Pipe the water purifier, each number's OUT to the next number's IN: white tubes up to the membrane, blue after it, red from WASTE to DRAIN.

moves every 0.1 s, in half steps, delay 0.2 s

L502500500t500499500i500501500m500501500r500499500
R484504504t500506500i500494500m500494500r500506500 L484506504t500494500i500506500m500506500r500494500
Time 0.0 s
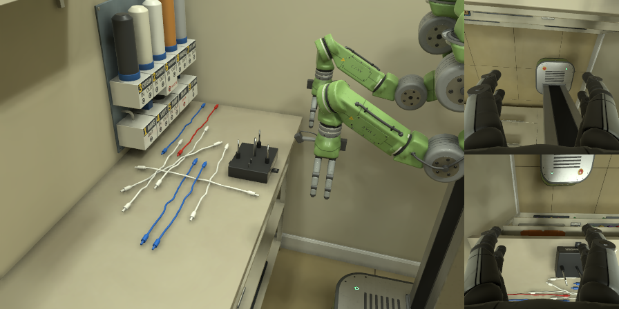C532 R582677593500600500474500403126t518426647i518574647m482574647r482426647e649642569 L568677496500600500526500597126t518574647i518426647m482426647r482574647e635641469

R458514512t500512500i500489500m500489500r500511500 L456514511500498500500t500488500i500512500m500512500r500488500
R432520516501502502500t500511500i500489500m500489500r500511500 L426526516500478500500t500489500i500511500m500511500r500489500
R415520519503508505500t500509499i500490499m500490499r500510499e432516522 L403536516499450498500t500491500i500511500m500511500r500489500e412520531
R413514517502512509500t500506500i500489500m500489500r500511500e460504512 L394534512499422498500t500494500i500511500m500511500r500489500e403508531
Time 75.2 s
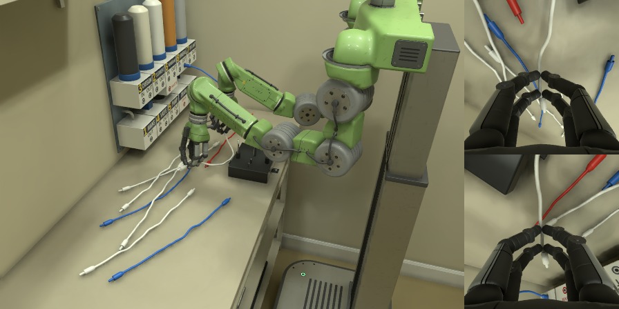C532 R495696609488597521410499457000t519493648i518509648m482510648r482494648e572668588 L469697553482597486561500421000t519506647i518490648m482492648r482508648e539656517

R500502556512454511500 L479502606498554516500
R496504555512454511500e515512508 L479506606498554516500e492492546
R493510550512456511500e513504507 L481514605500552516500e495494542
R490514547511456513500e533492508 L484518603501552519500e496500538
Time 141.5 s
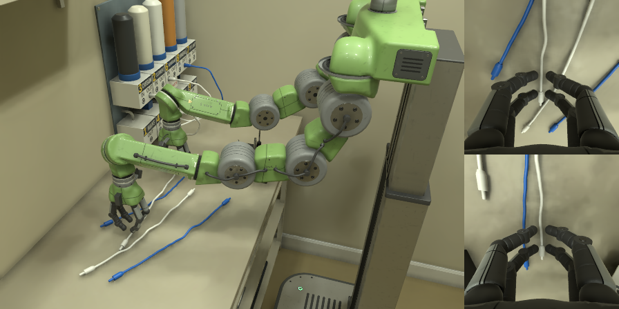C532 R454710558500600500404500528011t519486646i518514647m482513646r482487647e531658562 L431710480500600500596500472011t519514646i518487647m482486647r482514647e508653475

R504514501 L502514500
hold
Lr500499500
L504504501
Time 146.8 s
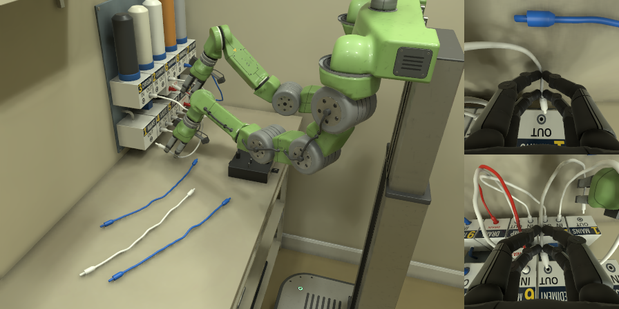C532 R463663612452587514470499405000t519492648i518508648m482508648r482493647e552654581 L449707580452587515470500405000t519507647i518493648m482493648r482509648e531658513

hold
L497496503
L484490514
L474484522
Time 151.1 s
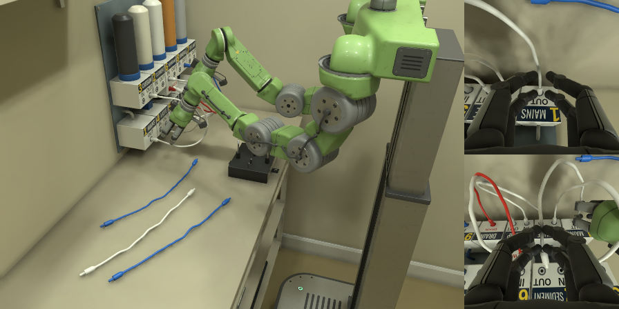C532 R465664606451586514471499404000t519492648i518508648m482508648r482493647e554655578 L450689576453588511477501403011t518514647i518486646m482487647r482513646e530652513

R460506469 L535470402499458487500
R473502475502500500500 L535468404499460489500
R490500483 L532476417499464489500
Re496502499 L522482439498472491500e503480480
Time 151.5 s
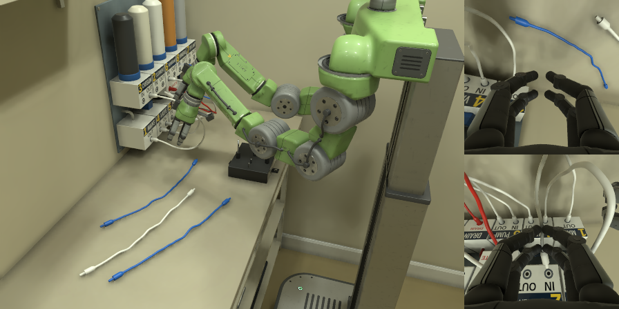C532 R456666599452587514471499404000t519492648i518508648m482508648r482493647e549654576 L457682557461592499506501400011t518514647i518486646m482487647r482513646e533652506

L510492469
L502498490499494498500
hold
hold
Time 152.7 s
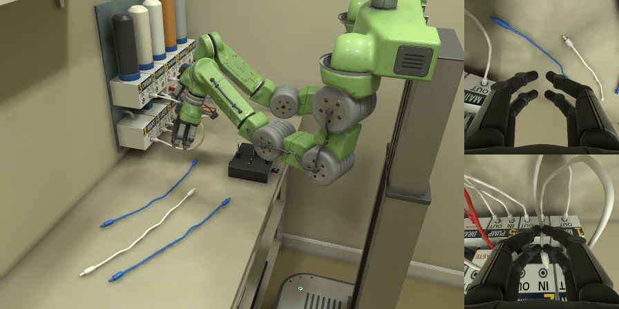C532 R455666598452587514471500404000t519492648i518508648m482508648r482493647e549654575 L461678547466594492523500403011t518514647i518486646m482487647r482513646e534649503

R470490527
R470488521
R482488508
R493484496
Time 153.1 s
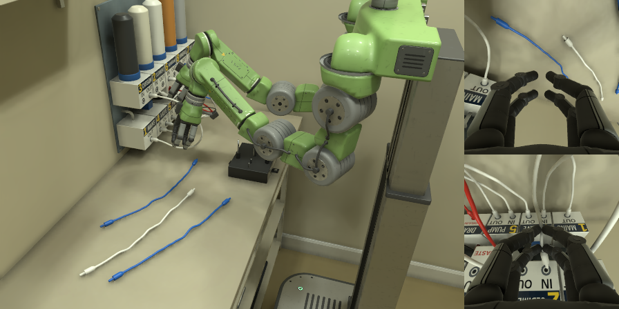C532 R451665602452587514471500404000t519492648i518508648m482508648r482493647e544651577 L461678547466594492523500403011t518514647i518486646m482487647r482513646e534649503

R500480492
R501470490
R496468493
R488474497
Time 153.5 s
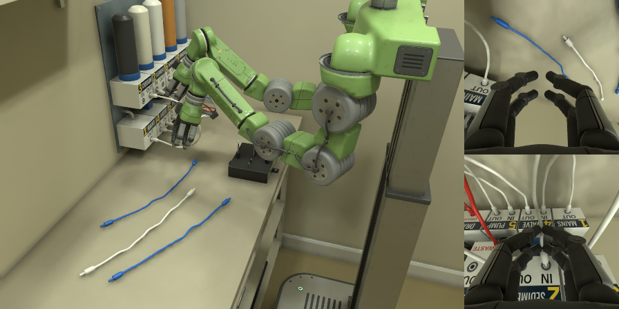C532 R450662601452587514471500404000t519492648i518508648m482508648r482493647e543649577 L461678547466594492522500403011t518514647i518486646m482487647r482513646e534649503

R481480503
R475490508
R474494512
R479498509
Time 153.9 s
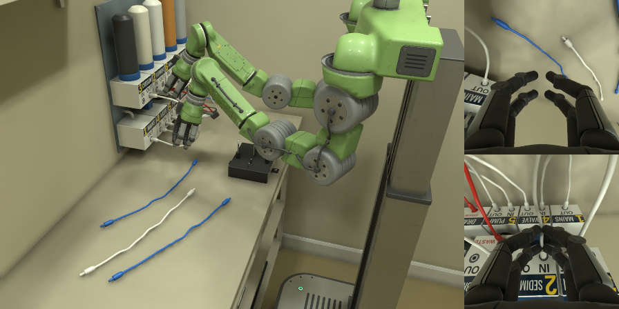C532 R449658601452587514471499404000t519492648i518508648m482508648r482493647e541646578 L462678547466594492522500403011t518514647i518486646m482487647r482513646e534649503

Rr500551451
hold
hold
R500498502
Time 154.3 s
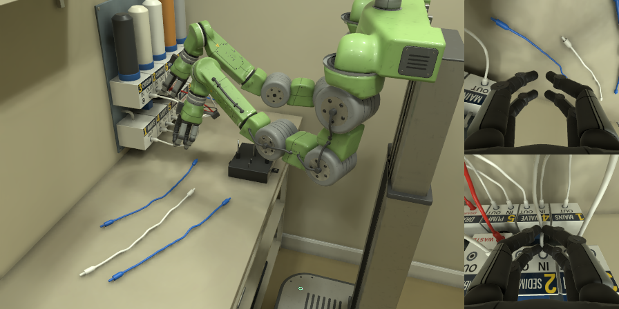C532 R448658601453587513471499404000t519492648i518508648m482508647r482493647e540645578 L462678547466594492523500403011t518514647i518486646m482487647r482513646e534649503

R512500495
R512500495
hold
hold
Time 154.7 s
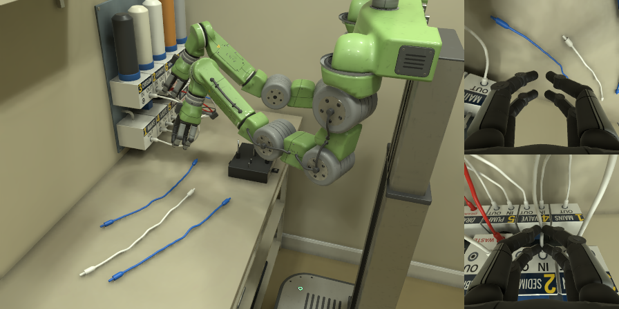C532 R448658601452587514471500404000t519492648i518508648m482508648r482493647e541646577 L460679547467594492523500403011t518514647i518486646m482487647r482513646e534649503

hold
hold
hold
Rt499538472i500450456m500451457r500548457
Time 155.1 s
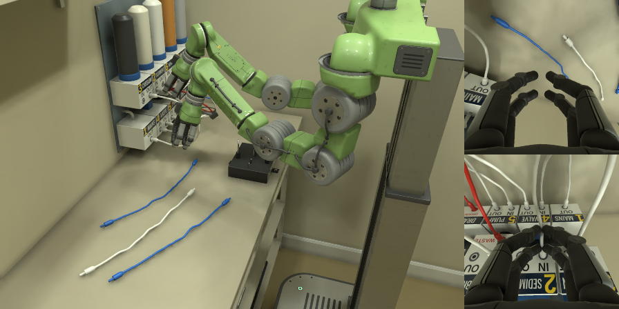C532 R449658601452587514471500404000t519492648i518508648m482508648r482493647e542646577 L461678547466594492523500403011t518514647i518486646m482487647r482513646e534649503

Rt499523485i500467477m500468478r500531478
Rt500502496i500494495m500494495r500505495
Rt500495499i500505499m500505499r500494499
Rt500495499i500506499m500505499r500494499
Rt500495501i500507500m500505500r500494500
Ri500503500m500503500r500497500
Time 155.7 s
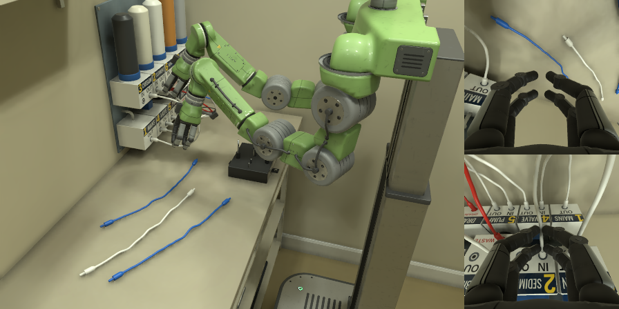C532 R449658600452587514471500404003t519490646i518509646m482510647r482491646e542646577 L461678547466594492523500403011t518514647i518486646m482487647r482513646e534649503

Rt499500500m500501500
R509484496t500501500m500499500r500501500 L493504488500498498500
R525456492t500501500 L479512470503492495500
R538440479499510498500i500499500 L461520449504486491500
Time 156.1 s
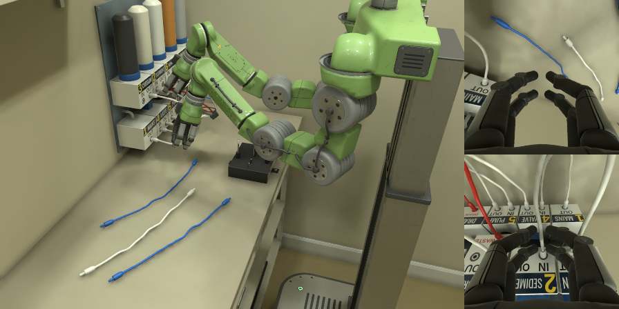C532 R449658600452587514471500404012t518486647i518514646m482514646r482486646e542646577 L461679547467594492523500403011t518514647i518486646m482487647r482513646e534649502

R544442464498526491500 L445526432507482487500
R548462442493546486500 L437532422508480485500
R552486416490562481500 L436534420510480486500
R554514400487570480500 L439532424509480488500
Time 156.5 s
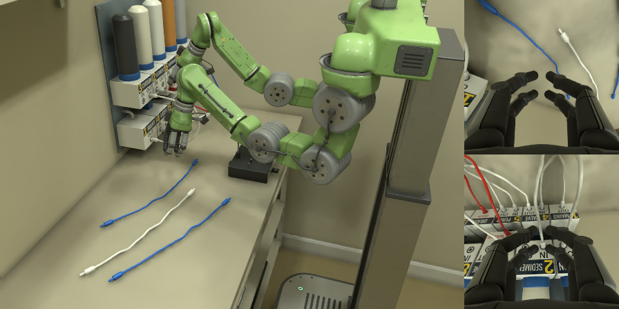C532 R457647596457588519459499409011t519487647i518514646m482513646r482487646e543640572 L452684536475596493533501406011t518514647i518486646m482487647r482513646e526650498

R553536396484572481500 L442530427509480488500
R547558405482570483500 L447530433509482490500
R538576415481568487500 L452528438508484492500
R528590431480564489500 L455530443508484494500
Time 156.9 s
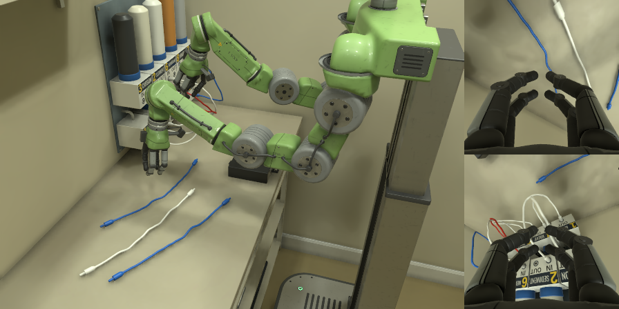C532 R467650579476594525425499434011t519487647i518513646m482513646r482487646e545635564 L440690522485599495545503411011t518514647i518486646m482487647r482513646e518649494

R517602449481558493500 L456530445508486494500
R505612466481554495500 L458534448508486494500
R496618483480552499500e492554508 L459536450508486494500
R487616495481550501500e498536514 L464536454507488496500
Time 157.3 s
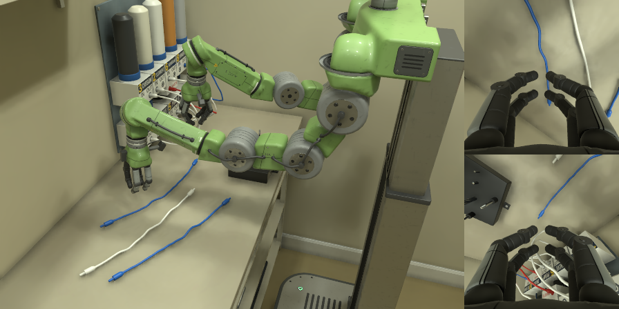C532 R473671562495598518402499479011t519487647i518513646m482513646r482487646e546642559 L429698508492600501556505417011t518514647i518486646m482487647r482513646e507648487

R479616501483548504500e499520510 L473532462507490498500e470488480
R475604508483542502500e481558518 L484524475504494499500
R475586510484536504500 L492508490e491486496
R481562512489524503500 L502504499
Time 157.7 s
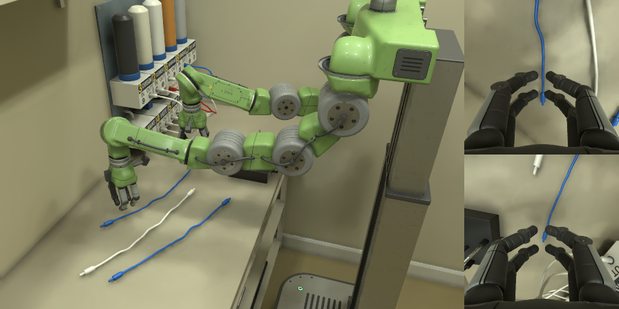C532 R470694561501600508401500511011t519487647i518513646m482513646r482487646e546647561 L422705500496600505563506422011t518514647i518486646m482487647r482513646e501646483

R490522508
hold
hold
hold
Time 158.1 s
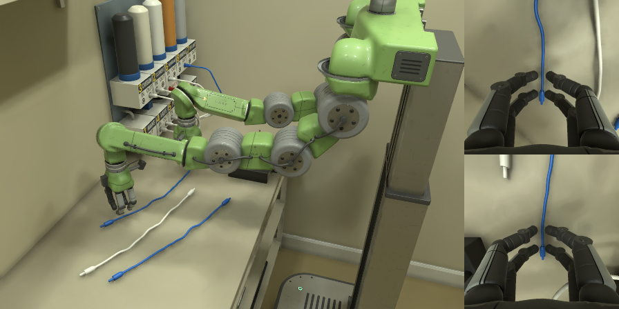C532 R466707562500600500404501529011t519487647i518513646m482513646r482487646e543656564 L421707499496600506564507423011t518514647i518486646m482487647r482513646e500645482

hold
hold
R499500504 L501500502
hold
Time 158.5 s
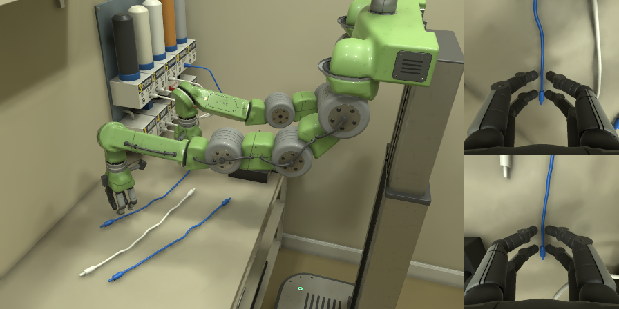C532 R466707562500600500404500528011t519487647i518513646m482513646r482487646e543656564 L421706499496600506563507423011t518514647i518486646m482487647r482513646e500645482

L503498503
hold
hold
R506522510500502500500 L495520495500498500500
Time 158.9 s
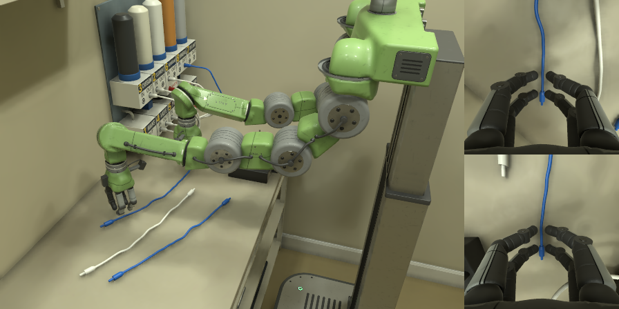C532 R466707563500600500404500528011t519487647i518513646m482513646r482487646e542656564 L421707499496600506563507423011t518514647i518486646m482487647r482513646e500645482

R508542518500504500500 L490540491500496500500
R507546514 L493544494
R503532505 L499530498
R502516500 L502516499
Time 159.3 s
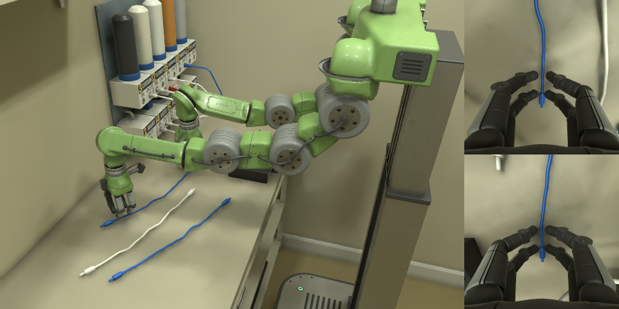C532 R466712565500600500405500530011t519487647i518513646m482513646r482487646e543659565 L419712498496600505565507424011t518514647i518486646m482487647r482513646e498645482

hold
R504506501
Rr500499501 L504504501r500501501
Lr500502501
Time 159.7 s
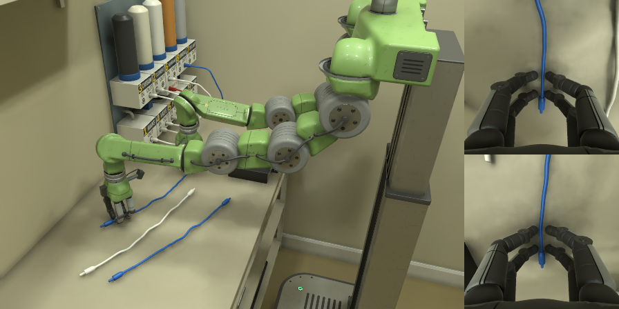C532 R466715565500600500405500530010t518487646i518513646m482513646r482487646e543660565 L419715498495600505565507424010t518512646i518486646m482487647r482512646e498646482

Rt500502501i500498501m500498501r500501501 Lt500499501i500502500m500503500r500499501
Rt500504500i500496500m500496500r500504500 Lt500497501i500504500m500505500r500496501
Rt500505500i500495500m500495500 Lt500496500i500504500m500505500
Rt500506500i500495500m500495500r500505500 Lt500495500i500505500m500505500r500495500
Rt500505500i500495500m500495500r500504500 Lt500495500i500505500m500506500r500494500
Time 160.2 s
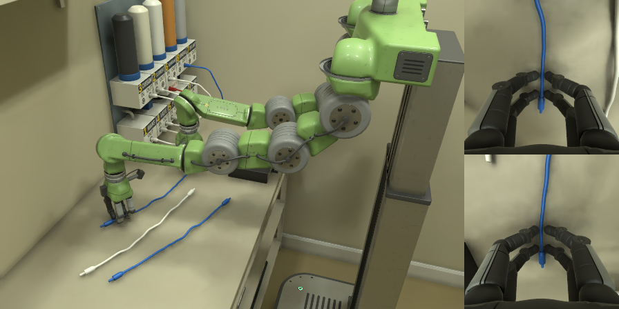C532 R466715565500600500405500530005t518490647i518511647m482511646r482489646e543660565 L419715498495600505565507424005t518510647i518489646m482490647r482510647e498646482

Rt500506500i500494500m500494500r500505500 Lt500495500i500505500m500506499
Rt500507499i500493499m500493499r500506499 Lt500494499i500506499m500508499r500493499
Rt500503499i500495499m500492499r500507499 Lt500493499i500507499m500503499r500497499
Rt500505498i500495498m500495498r500504498 Lt500497498i500504498m500505498r500495498
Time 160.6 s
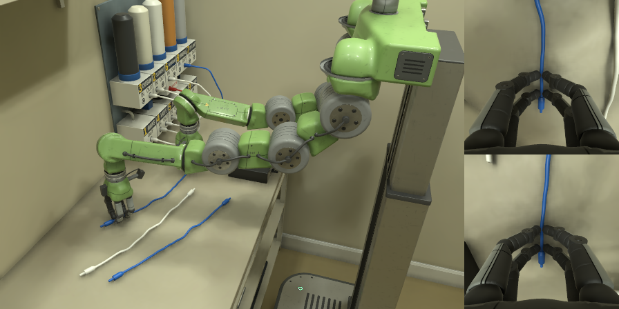C532 R466714565499600500405500530002t518492649i518509648m482509648r482490648e543660565 L419714498495600505565507424001t518507648i518491648m482491648r482510648e498646482

Rt500521489i500473485m500474485r500526486 Lt500481490i500526486m500527485r500473486
Rt500534478i500456467m500457467r500544468 Lt500468478i500544467m500545466r500455467
Rt500543466i500447449m500447449r500553450 Lt500459468i500553450m500553449r500446450
R506504501t500542467m500448450r500552451 L505502503
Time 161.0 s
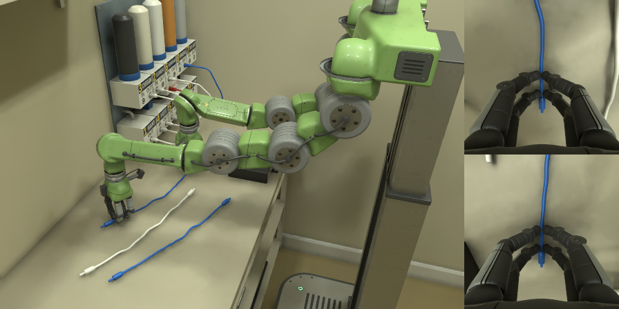C532 R466714565499600500405500530000t518492648i518509648m482508648r482491648e543660565 L419714498495600505565507424000t518506647i518491648m482493648r482510648e498646482

R515482500504494499500i500447450 L512478509500504502500m500552450
R529454499509486498500 L522450518497510503500
R556430500515472500500 L542426536494518507500
R581424504521462499500 L565416554492524508500
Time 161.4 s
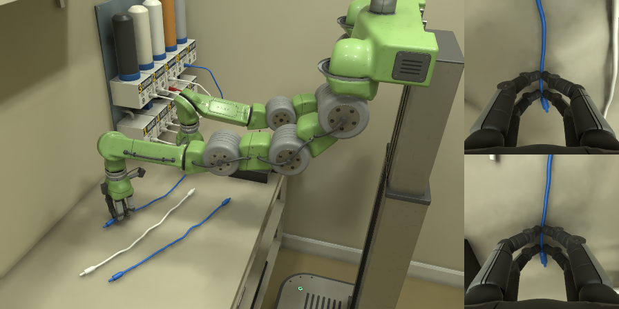C532 R468711565500600502403499526000t518493648i518507647m482508648r482492647e546660564 L420710499494600504562507422000t518506647i518492647m482493648r482509648e501647483

R586430520521458499500 L580422566492526508500
R576438534519460499500 L583430573494524509500
R558448548517462496500 L582440575494524509500
R543452557516464496500e522486504 L582444575494522509500e561492526
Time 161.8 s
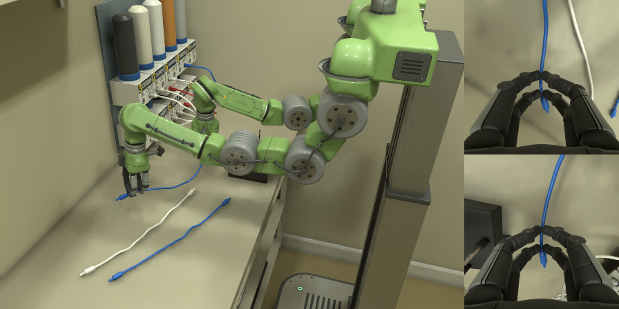C532 R484696569496599516400497498000t518493648i518507647m482508648r482492647e560657563 L435694512487599501548507412000t518506647i518492647m482493647r482509648e514650488

R535454565513466497500 L586448576496522507500
R532456568513466499500 L588450574496522507500
R532456570514466502500 L590450575496522507500
R531454572514468502500 L590450575498522508500
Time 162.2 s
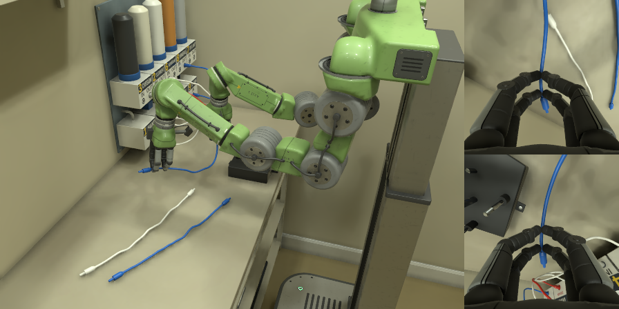C532 R492687582492597524404499472000t518493648i518507647m482508648r482492647e568655565 L451684527480598500533507406000t518506647i518492647m482493647r482509648e527649492

R531454574512468503500e523508516 L588452574498520508500
R529454573509468504500e518518519 L586454576498520508500e545480518
R529454573509468504500e514520518 L583454579500520508500e537486524
R531454572509468506500 L581454580500522508500
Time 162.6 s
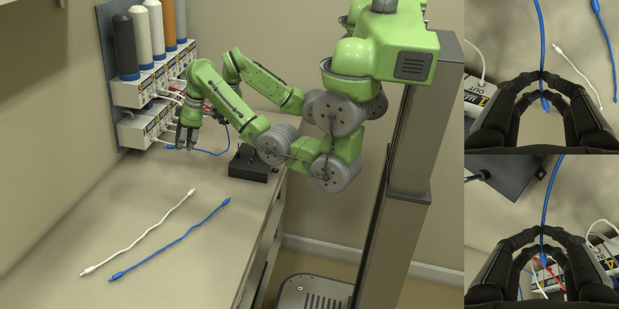C532 R497679595484595528412499453000t518493648i518507647m482508648r482492647e573655567 L467675541475597502519507402000t518506647i518492647m482493647r482509648e536648495

R534458571509466506500 L576456583500522508500
R532456570508468508500 L568454588500520508500
R529462565506468508500 L559458593502520509500
R527466563504470507500 L546460601502520509500
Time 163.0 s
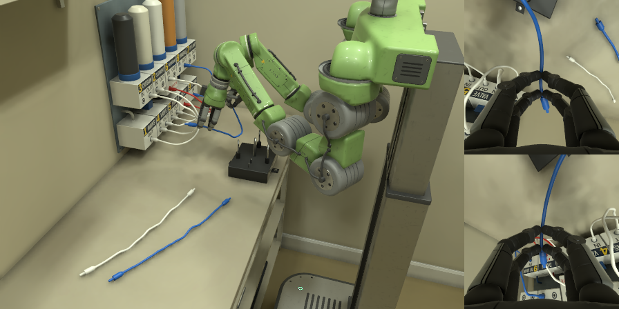C532 R503668613471592528428498431000t518493648i518507647m482508648r482492647e578657572 L485664561468595506502507400000t518506647i518492647m482493647r482509648e544644503

R522470557504470507500 L531462605500520508500e502464565
R520474552504472507500 L518462608499518510500
R519474546505472505500 L499462609501518511500
R516474541505474505500 L482466609501518513500
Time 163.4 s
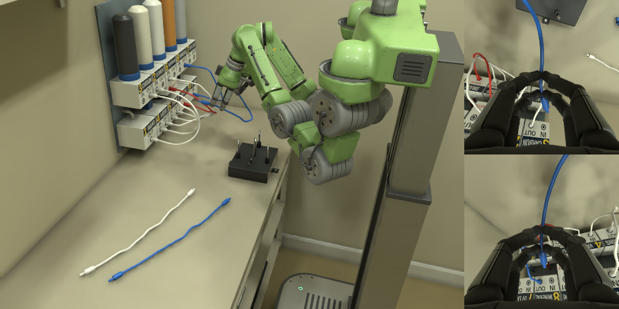C532 R508662625461589523445497417000t518493648i518507647m482508648r482492647e580656577 L492656583463592510488505401000t518506647i518492647m482493647r482509648e545636517

R511470536505474505500 L466464607499518512500
R507472529505474503500 L460466601498516514500
R505472520506478501500 L457470588500514515500
R503476511504482501500 L464476569501512513500
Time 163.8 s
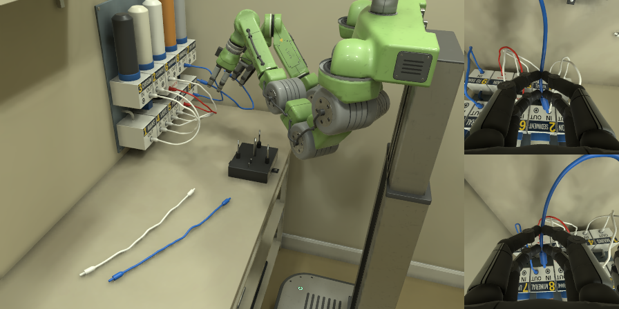C532 R510657633454587517462498407000t518493648i518507647m482508648r482492647e580653582 L486649606457589512476501403000t518506647i518492647m482493647r482509648e541625534

R503484503502490500500 L478484538502508509500
R502492499
hold
hold
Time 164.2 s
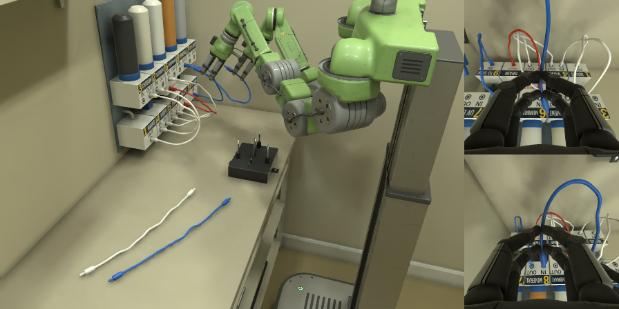C532 R510654636452587514470500405000t518493648i518507647m482508648r482492647e580650584 L481646616452587514470499404000t518506647i518492647m482493647r482509648e539619541

hold
hold
L499502496
R499498496
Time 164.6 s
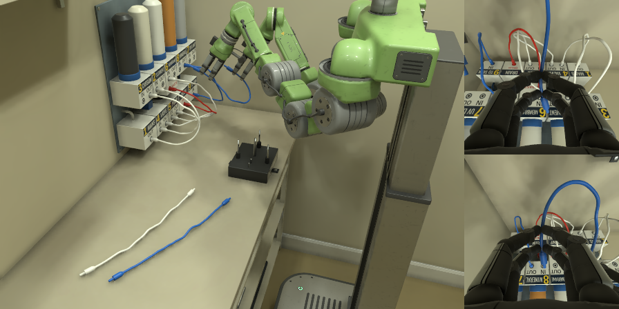C532 R510654635452587515470500405000t518493648i518507647m482508648r482492647e580650584 L481646616452587515470500405000t518506647i518492647m482493647r482509648e539619540

R500498494 L500500494
L499498496
hold
hold
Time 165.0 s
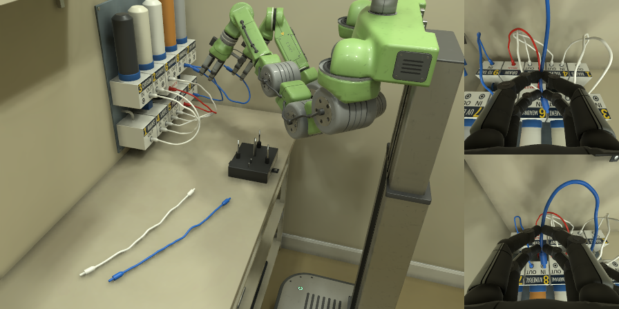C532 R510654635452587515470500405000t518493648i518507647m482508648r482492647e579650584 L480646616452587515470500405000t518506647i518492647m482493647r482509648e539620540

B500499500
B500492500
B500481500
B501468501
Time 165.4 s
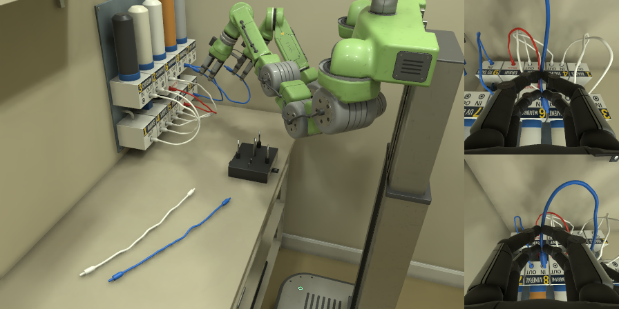C532 R510653635452587515470500405000t518493648i518507647m482508648r482492647e580651585 L480646616452587515470500405000t518506647i518492647m482493647r482509648e539620541

B501459501
B501452500
B500449500
R502498499500498500500 B500450500
